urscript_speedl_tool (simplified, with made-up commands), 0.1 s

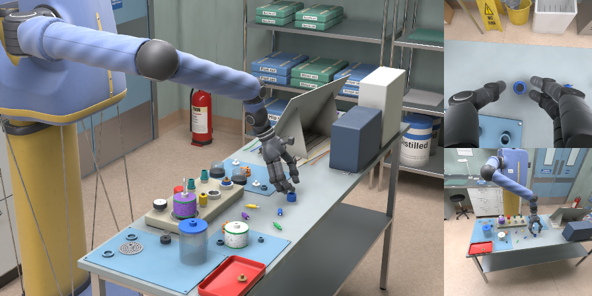R 233 1028 2181, 46 88 -14, -45 9 -89, 46, tips 0 -35 177, 15 33 178, -15 33 178. Base. Camera 1052, 0 38 92, 100 0 0

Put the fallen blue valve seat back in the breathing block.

speedl(in_tool([0.002, -0.001, -0.011, -0.32, -0.82, 1.28]), a=5)
rq_move(178)
set_thumb([0.000, 0.000, 0.000])
set_index([0.000, 0.000, 0.000])
set_middle([0.000, 0.000, 0.000])
set_base([0.000, 0.000, 0.00])
